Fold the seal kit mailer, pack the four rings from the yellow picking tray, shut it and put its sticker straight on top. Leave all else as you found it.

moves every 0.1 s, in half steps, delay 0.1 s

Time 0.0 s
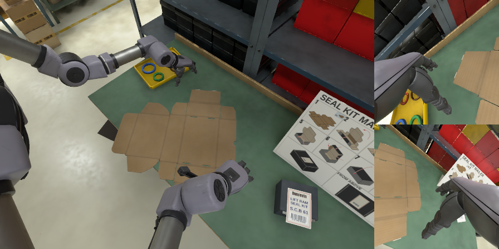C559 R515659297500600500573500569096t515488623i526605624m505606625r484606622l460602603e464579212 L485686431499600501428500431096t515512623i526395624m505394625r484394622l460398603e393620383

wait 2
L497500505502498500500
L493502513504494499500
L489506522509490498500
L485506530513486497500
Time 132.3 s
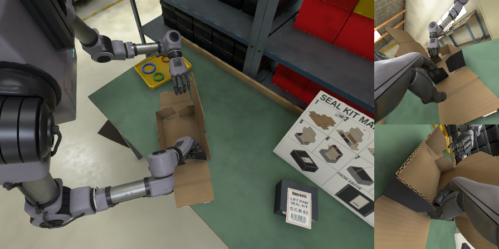C559 R490697336550586498506499600000t513541623i521552625m505552624r489552620l471550610e396645279 L475689416506592461485540590050t515486625i523421625m505421625r486420622l465420610e399643436

L491510551471500494500
L491514561466500495500
L493518554468500495500
L494526538477500495500
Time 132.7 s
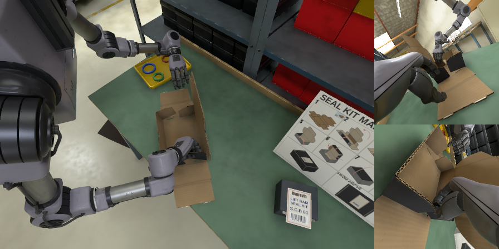C559 R490697336550586498506499600000t513541623i521552625m505552624r489552620l471550610e396645279 L473691427510579440487561578050t515486625i523421625m505421625r486420622l465420610e407640440

L495534522488500497500
L498524508
L500508502
hold
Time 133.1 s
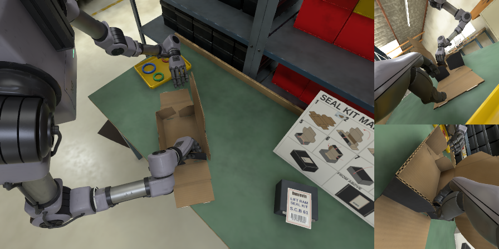C559 R490697336550586498506499600000t513540623i521552625m505552624r489552620l471550610e396645279 L473696429511576435487565575050t515486625i523421625m505421625r486420622l465420610e413638441

hold
L499518496
L499532494
L501530494
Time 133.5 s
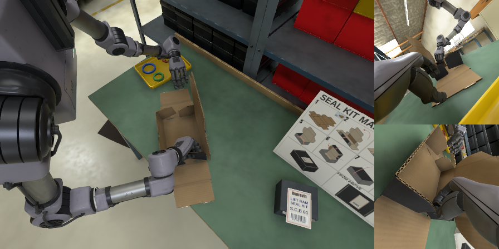C559 R490697336550586498506499600000t513541623i521552625m505552624r489552620l471550610e396645279 L473698429511576436487565575050t515486625i523421625m505421625r486420622l465420610e414638441

L501522496500500500500
L502510490
L501506478
L502504470
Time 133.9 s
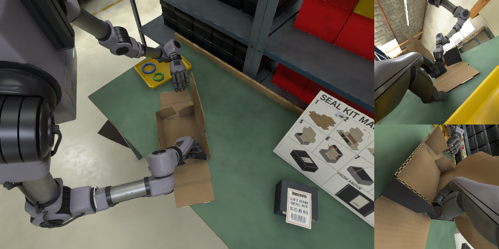C559 R490697336550586498506499600000t513540623i521552625m505552624r489552620l471550610e396645279 L474701427511576436487565575048t516483624i523421625m505421625r486420622l465420610e417638439

L501504467t499504500
L500502469
L499502475
L500500480t499496501
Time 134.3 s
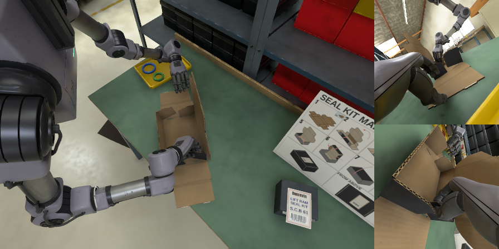C559 R490697337550586498506499600000t513541623i521553625m505552624r489551620l472549610e396645279 L474700425510577437487563576056t515492624i523421625m505421625r486420622l465420610e414640438

L499498484t499493501
L499494484t499490501
L501492486498500500500t499487500
L501490486500500500500t500484500
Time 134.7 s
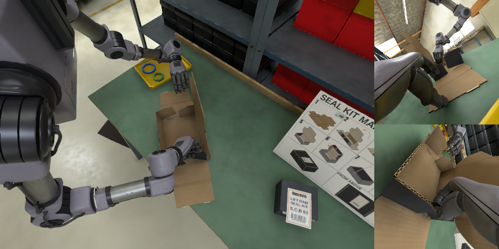C559 R490697336550586498506499600000t513541623i521553625m505552624r489551620l471549610e396645279 L474699424510577437487564576061t514497625i523421625m505421625r486420622l465420610e412640437

L501490486504500501500t501481499
L502486480508502502500t502479499
L503482476512502503500t503478499
L501482476514500503500t502490499
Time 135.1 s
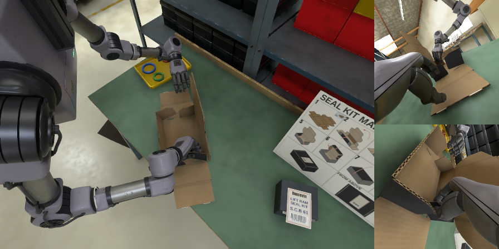C559 R490697336550586498506499600000t513541623i521553625m505552624r489551620l471549610e396645279 L475696420508582444486557581043t515479624i523421625m505421625r486420622l465420610e407642437

L499478485516500501500t500505500
L501478486516500501500t500509501
L501480484516500503500
L501482484514500503500
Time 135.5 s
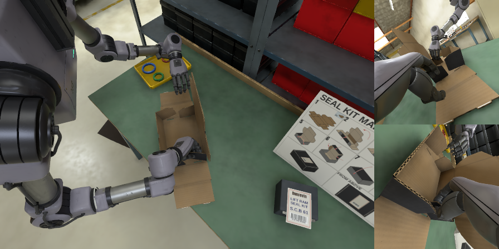C559 R490697336550586498506499600000t513541623i521553625m505552624r489551620l471549610e396645279 L475691417507589455485546588048t515484624i523421625m505421625r486420622l465420610e401642436

L501484484514500503500t500502500
L500490490
hold
hold
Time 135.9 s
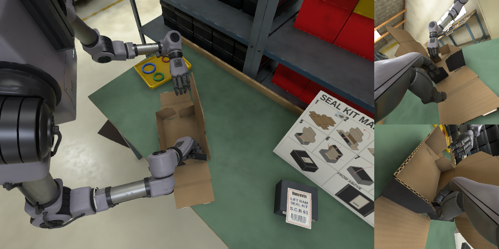C559 R490697336550586498506499600000t513541623i521553625m505552624r489551620l471549610e396645279 L475689415506592461485540590050t515486624i523421625m505421625r486420622l465420610e399643435

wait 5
L498502502
hold
hold
hold
L495504525486500497500
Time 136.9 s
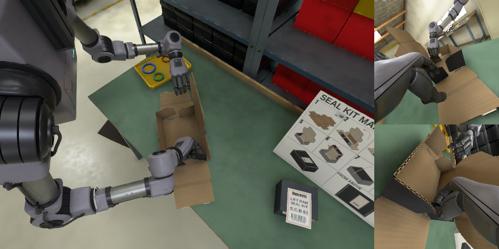C559 R490697336550586498506499600000t513541623i521553625m505552624r489551620l471549610e396645279 L475689416506591460485540590050t515486624i523421625m505421625r486420622l465420610e399643435

L491508551473500494500
L489512561466500495500
L491516551468500495500
L494526536477500495500
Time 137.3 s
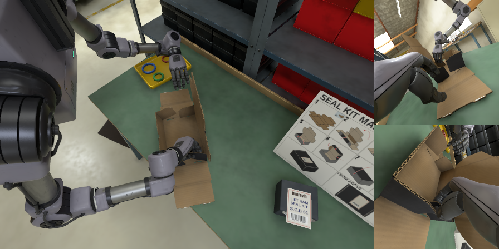C559 R490697336550586498506499600000t513541623i521553625m505552624r489551620l471549610e396645279 L473691426509580440487561578050t515486624i523421625m505421625r486420622l465420610e407640440

L497534524488500497500
L498524510496500499500
L498508502
hold
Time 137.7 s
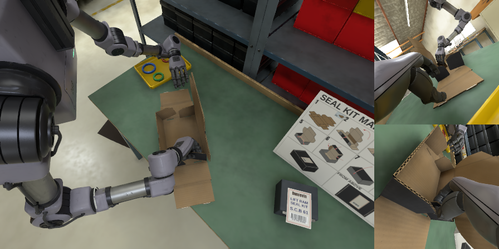C559 R490697336550586498506499600000t513541623i521553625m505552624r489551620l471549610e396645279 L473696429511575435488566574050t515486624i523421625m505421625r486420622l465420610e413638441

hold
L498516498
L499532496
L501530496
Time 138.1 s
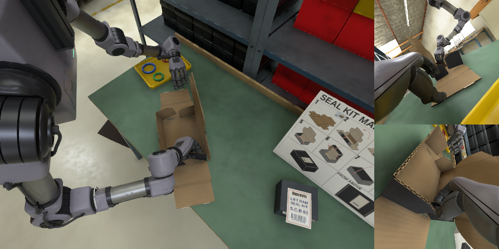C559 R490697336550586498506499600000t513541623i521553625m505552624r489551620l471549610e396645279 L473699428511576436487565575050t515486624i523421625m505421625r486420622l465420610e416638440

L501522496
L503510488
L501506476
L500506469
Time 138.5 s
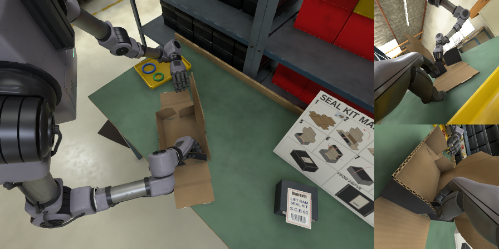C559 R490697336550586498506499600000t513541623i521553625m505552624r489551620l472549610e396645279 L474701427511576436488565575047t516483624i523421625m505421625r486420622l465420610e418638440

L500504471t499504501
L500502471
L499502475
L500500482t499497500
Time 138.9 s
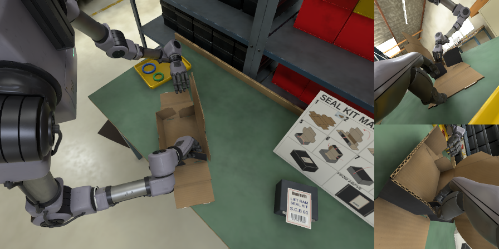C559 R490697337550586498507499600000t513541623i521553625m505551624r489551620l472549610e396645279 L474700424510577438487563576055t515491625i523421625m505421625r486420622l465420610e413640438

L499498484t499494500
L499496484t499492500
L499492485496500499500t500489500
L501490486500500500500t500486500
